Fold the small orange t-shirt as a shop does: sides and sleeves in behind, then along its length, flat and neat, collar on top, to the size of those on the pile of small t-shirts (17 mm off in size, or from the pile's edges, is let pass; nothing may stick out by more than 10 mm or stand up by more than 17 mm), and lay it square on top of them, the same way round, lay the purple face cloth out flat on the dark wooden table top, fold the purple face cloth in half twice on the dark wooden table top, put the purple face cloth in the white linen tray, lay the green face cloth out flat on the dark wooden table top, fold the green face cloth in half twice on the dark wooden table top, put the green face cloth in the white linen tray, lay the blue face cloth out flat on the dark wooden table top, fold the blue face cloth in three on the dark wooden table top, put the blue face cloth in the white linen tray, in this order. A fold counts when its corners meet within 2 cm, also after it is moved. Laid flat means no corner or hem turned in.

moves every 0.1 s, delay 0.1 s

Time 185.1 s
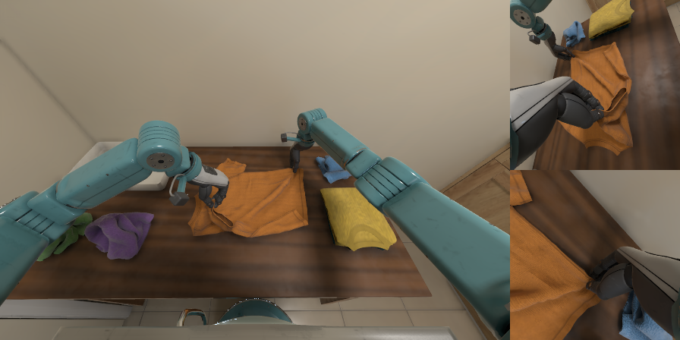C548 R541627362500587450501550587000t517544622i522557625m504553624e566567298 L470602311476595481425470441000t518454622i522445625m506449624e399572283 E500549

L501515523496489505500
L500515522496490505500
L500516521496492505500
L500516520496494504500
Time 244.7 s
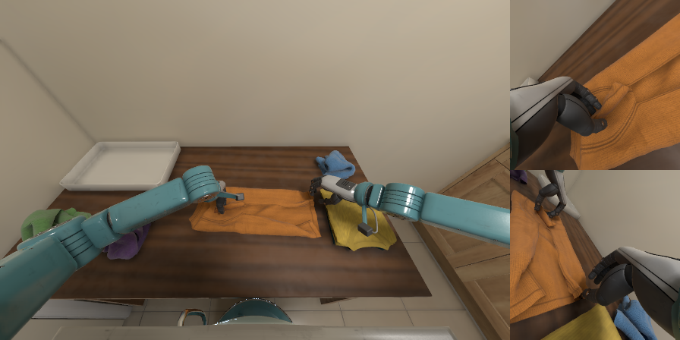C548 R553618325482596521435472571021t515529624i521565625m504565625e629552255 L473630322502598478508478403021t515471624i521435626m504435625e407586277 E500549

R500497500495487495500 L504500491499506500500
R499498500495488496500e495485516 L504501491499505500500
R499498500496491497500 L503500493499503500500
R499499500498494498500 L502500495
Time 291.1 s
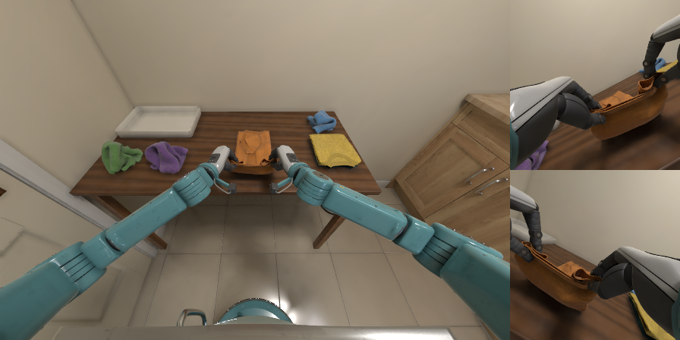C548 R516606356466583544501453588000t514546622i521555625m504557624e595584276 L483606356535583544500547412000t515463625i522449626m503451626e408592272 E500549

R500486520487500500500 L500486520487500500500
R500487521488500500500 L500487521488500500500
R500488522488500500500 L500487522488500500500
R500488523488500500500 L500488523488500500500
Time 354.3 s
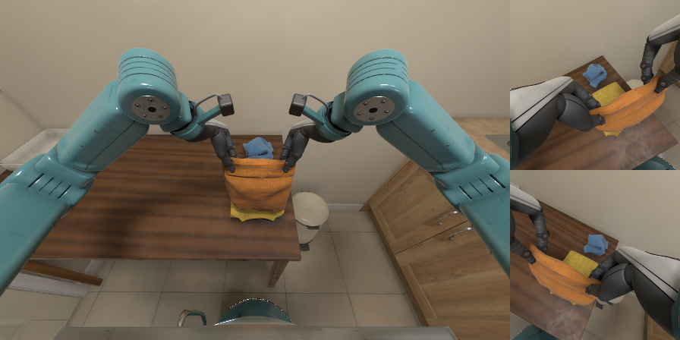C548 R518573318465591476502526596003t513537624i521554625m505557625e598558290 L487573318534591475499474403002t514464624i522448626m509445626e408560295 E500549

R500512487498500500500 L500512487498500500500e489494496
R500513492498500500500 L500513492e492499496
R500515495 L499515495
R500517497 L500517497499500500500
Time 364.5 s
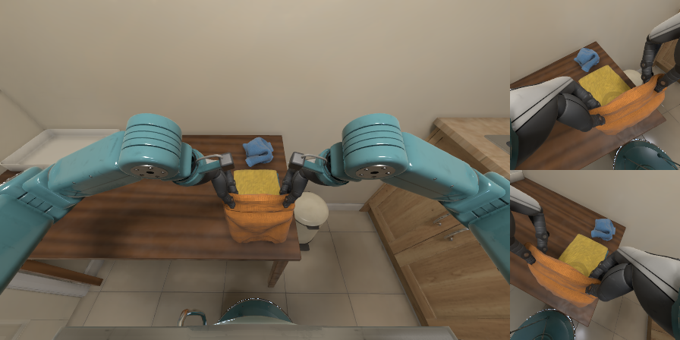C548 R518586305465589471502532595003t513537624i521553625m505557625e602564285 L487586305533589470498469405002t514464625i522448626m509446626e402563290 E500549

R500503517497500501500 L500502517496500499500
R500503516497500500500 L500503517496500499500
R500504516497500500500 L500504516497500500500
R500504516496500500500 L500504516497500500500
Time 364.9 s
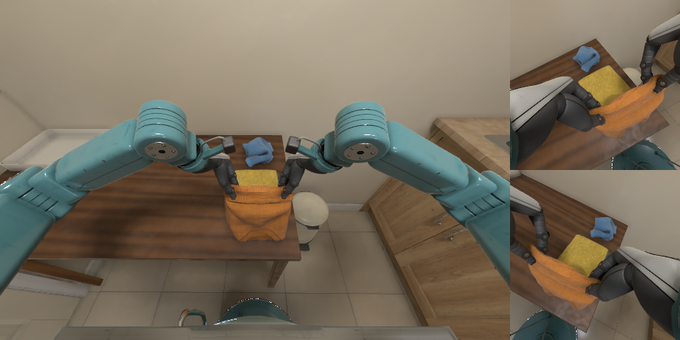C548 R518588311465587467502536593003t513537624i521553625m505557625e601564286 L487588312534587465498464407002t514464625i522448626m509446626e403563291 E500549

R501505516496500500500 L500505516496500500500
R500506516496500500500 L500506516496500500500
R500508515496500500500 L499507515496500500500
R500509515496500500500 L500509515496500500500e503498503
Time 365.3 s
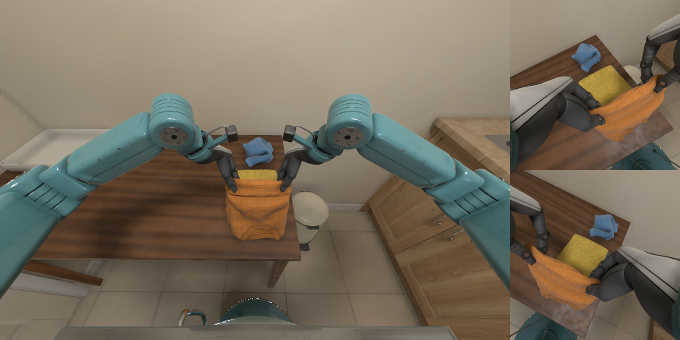C548 R518590317465585462501541591003t513537624i521553625m505557625e599564287 L487590317534586461498459409002t514464625i522448625m509446626e404564291 E500549

R500510514496500500500 L500510514496500500500
R500510514496500500500 L500510514496500500500
R500509511496500500500 L500509511496500500500
R500507508e498498502 L500507508
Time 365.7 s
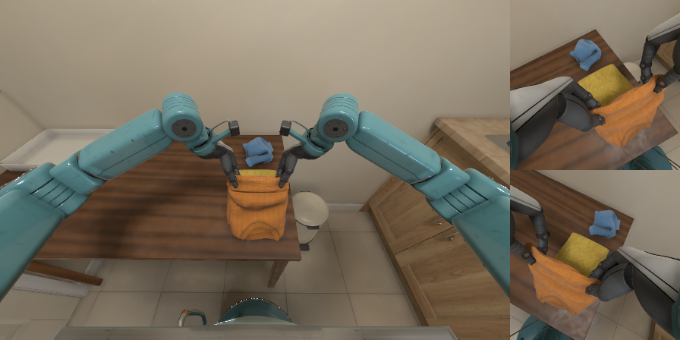C548 R518593323465583457501547588003t513537624i521553625m505557625e597565288 L487593323533583455498453412002t514464625i522449625m509446626e406563292 E500549

R500504504499500500500 L500504504499500500500
hold
hold
hold
R501500500
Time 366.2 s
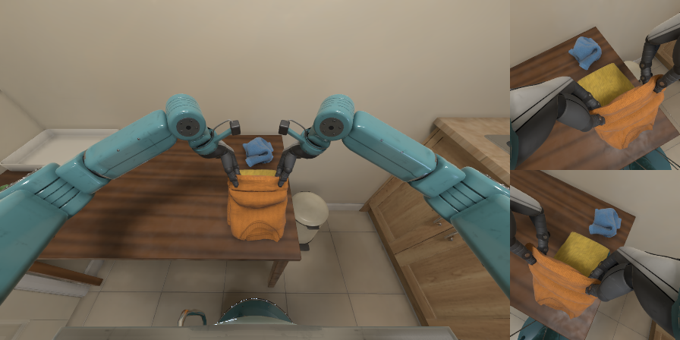C548 R518595324465582455501548588003t513537624i521553625m505557625e596564289 L487595324533582454498452412002t514464625i522449625m509446626e407564293 E500549

hold
hold
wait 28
R500502503499500500500 L500502503499500500500
R500504506498500500500 L500504507498500500500
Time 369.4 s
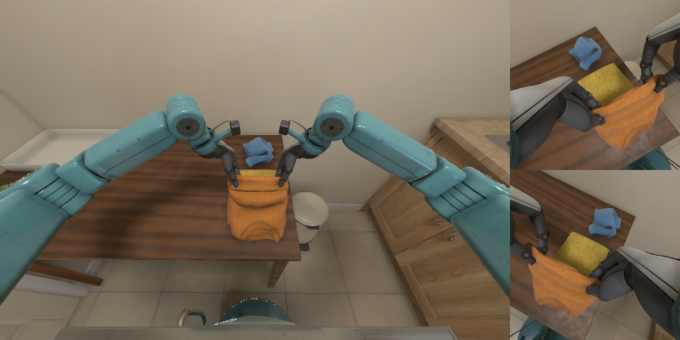C548 R519595324465582455502549587003t513537624i521553625m505557625e596565289 L487595325533582454498452413002t514464625i522449625m509446626e407564293 E500549

R500508510497500500500 L500507510497500500500
R500510513497500500500 L499510513497500500500
R500511513496500500500 L500512514496500500500
R501511513496500500500 L500512513496499500500
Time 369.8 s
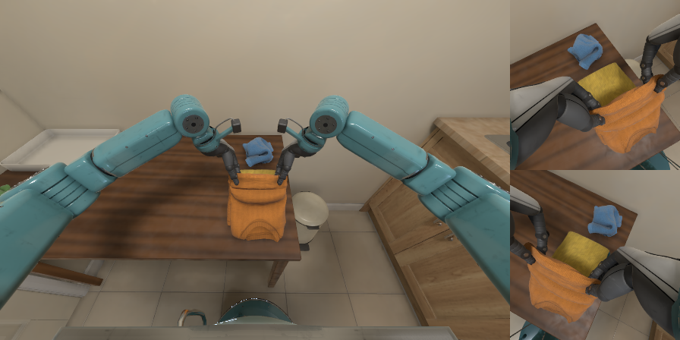C548 R519599329465580451502553585003t513537624i521553625m505557625e593565290 L487599330533580450498447415002t514464625i522449625m509446626e410565294 E500549

R501512513496500500500 L500512513496499500500
R500513512497500500500 L500512512497500500500
R500513512497500500500 L500513512497500500500
R500513511497500500500 L500513511497500500500
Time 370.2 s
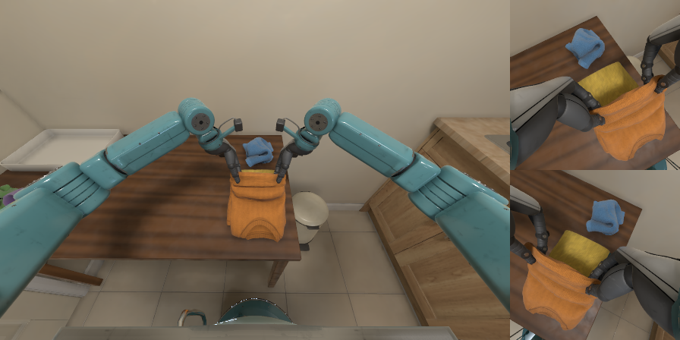C548 R519603333465577447501557582003t513537624i521553625m505557625e591566291 L487603334533578446499444417002t514464625i522449625m509446626e413565295 E500549

R500514511497500500500 L500514511497500500500
R500514511498500500500 L499514511498500500500
R500514511498500500500 L500514511498500500500
R500514511497500500500 L500514511497500500500
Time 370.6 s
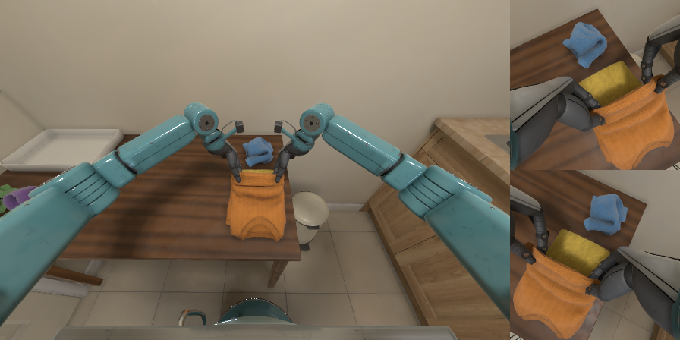C548 R519609338464575444501560580003t513537624i521553625m505557625e587567292 L487609338533575443499440420002t514464625i522449625m509446626e417566296 E500549

R500514511 L500513511
R501512512498500500500 L500513512498500500500
R501512512 L500512512498500500500
R500512512498500500500 L500512512
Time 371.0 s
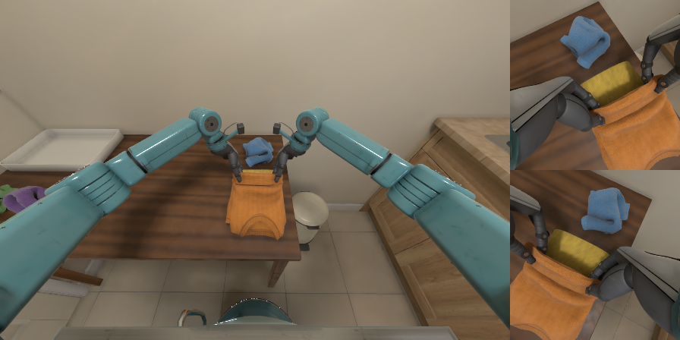C548 R519614343464573442501563578003t513537624i521553625m505557624e582568294 L487615343533573440499437422002t514464625i522449625m509446626e422567297 E500549

R500510510 L500509510499500500500
R500506507 L500506508
R500503504500500499500 L500503504
hold
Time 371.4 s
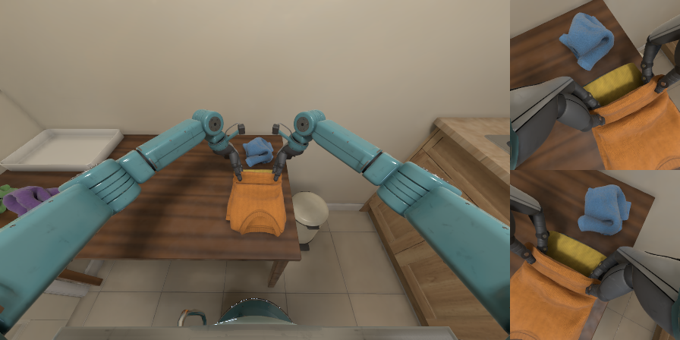C548 R519618346465572440501564577003t513537624i521553625m505557624e577567295 L487618347533572439499436423002t514464625i522449625m509446626e427567298 E500549

hold
hold
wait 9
L500500500499500500500
hold
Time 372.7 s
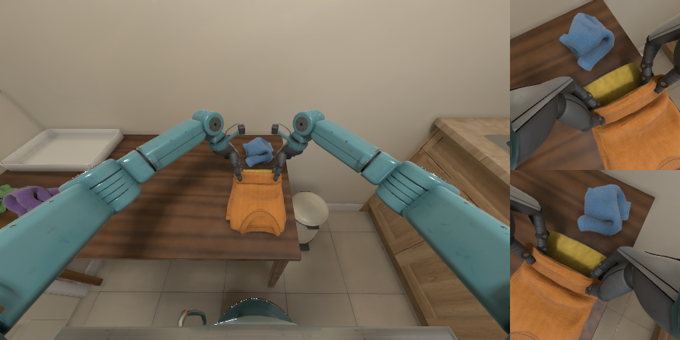C548 R519618346465572440502564577003t513537624i521553625m505557624e577567295 L487618347533572440499436423002t514464625i522449625m509446626e427567298 E500549

hold
hold
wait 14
R501501502 L500501502501500500500
R501502504 L500502504
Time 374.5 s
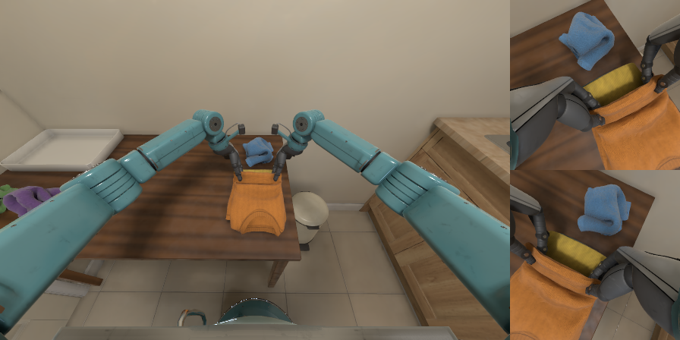C548 R519618347465572440502564577003t513537624i521553625m505557624e577567295 L488618347533572439499436423002t514464625i522449625m509446626e427567298 E500549

R501503506501500501500 L501503507501500500500
R501504508502500501500 L501503509502500500500
R502504509503500500500 L501503509
R501503509 L500504509502500500500
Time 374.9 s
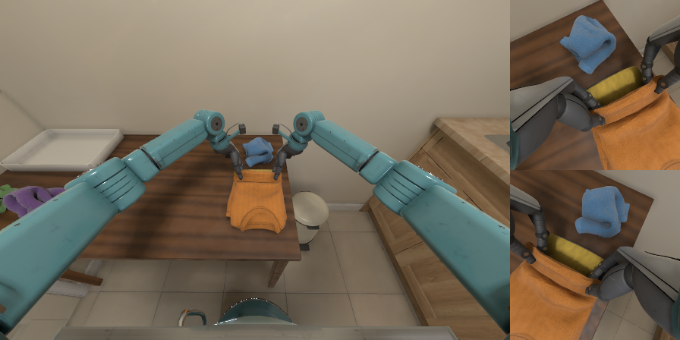C548 R520620350464573442501562578003t513537624i521553625m505557625e575567296 L488620350533573441499438422002t514464625i522449625m509446626e430566299 E500549

R501503509502500500500 L500504509502500500500
R500503509503500500500 L500503509503500500500
R500503510503500500500 L500502509503500500500
R500503510503500500500 L500502509503500500500
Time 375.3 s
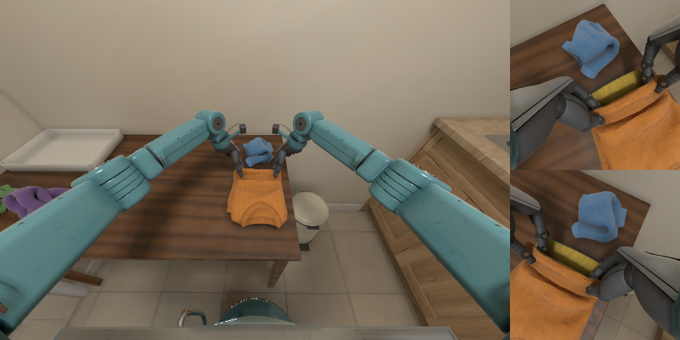C548 R520621354465575445501560580003t513537624i521553625m505557625e572567297 L488621354533576444499441420002t514464625i522449625m509446626e433565300 E500549

R500502510504500500500 L500502510504500500500
R501502509504500500500 L500502510504500500500
R501501507503500500500 L500501508503500500500
R500501506502500500500 L500501506502500500500
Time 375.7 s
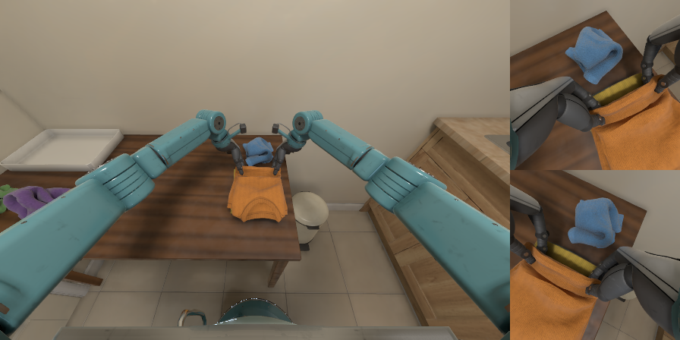C548 R520622357464578448501556583003t513537624i521553625m505557625e571566297 L488622358533578447499444417002t514464625i522449625m509446626e435565300 E500549

hold
hold
hold
hold
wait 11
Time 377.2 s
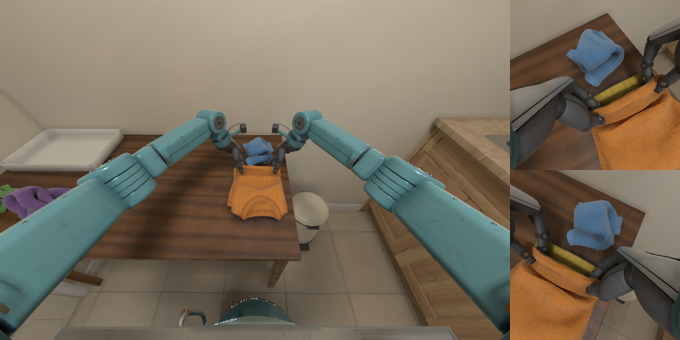C548 R520622358465578449501555584003t513537624i521553625m505557625e570566297 L488622359533579448499445416002t514464625i522449625m509446626e435565300 E500549

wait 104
R499498500501500500500 L499497500
R499495499 L499494499501500500500
R498491498502500500500 L498491499502500500500
R498488498 L498489498502500500500
R498487499502499500500 L498487499502500500500
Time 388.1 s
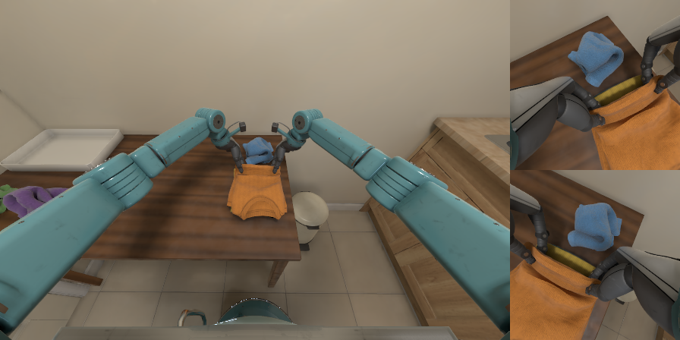C548 R519619358465580451502553585003t513537624i521553625m505557625e573566297 L488619358533580449499447415002t514464625i522449625m509446626e432565300 E500549

R498486500502499500500 L499487500502500500500
R499485501 L499486501
R500485501501500500500 L499485501501500500500
R500487502501500500500 L500486502501500500500
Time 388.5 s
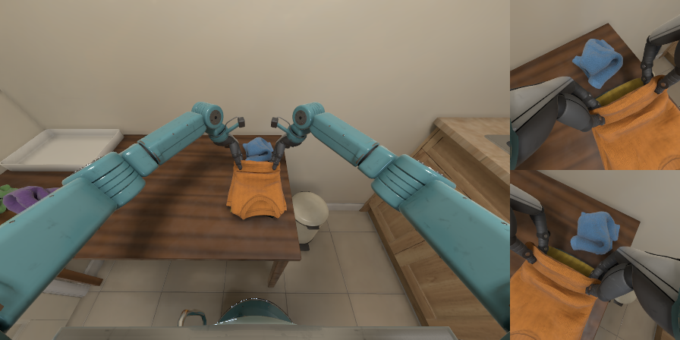C548 R519613358465581452501551586003t513537624i521553625m505557625e574564298 L487613359533581452499449414002t514464625i522449625m509446626e429563300 E500549

R501491503501500500500 L500490503
R500498505 L500498504
R500505505 L500506505
R500511506 L500511506
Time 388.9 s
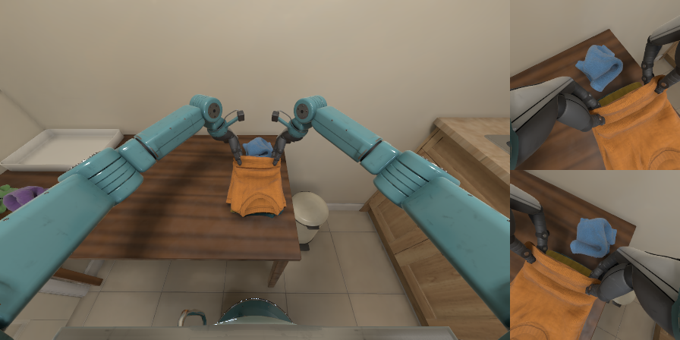C548 R519611359465581453501550587003t513537624i521553625m505557625e574563298 L487610360533581452499450414002t514464625i522449625m509446626e430562301 E500549

R500514506 L500514506
R500514505501500500500 L500514505501500500500
R500513503502500500500 L500513504502500500500
R500513502503500500500 L500512502503500500500
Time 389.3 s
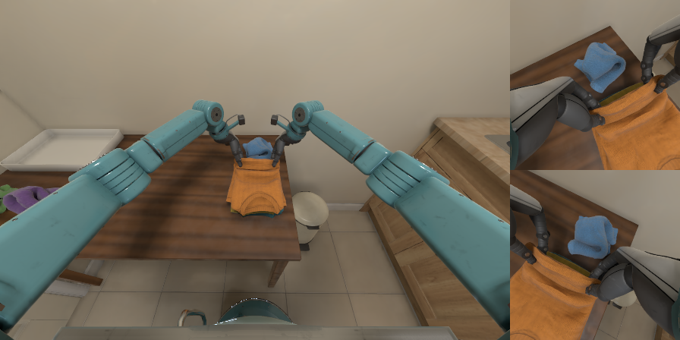C548 R519616362465582454501549587003t513537624i521553625m505557625e571564298 L487616362533582453499450413002t514464625i522449625m509446626e434563300 E500549

R500513502e501502499 L500512502
R500510502 L499511501502500500500e499503500
R500507501501500500500 L500508501e499500500
R500504500 L500504500
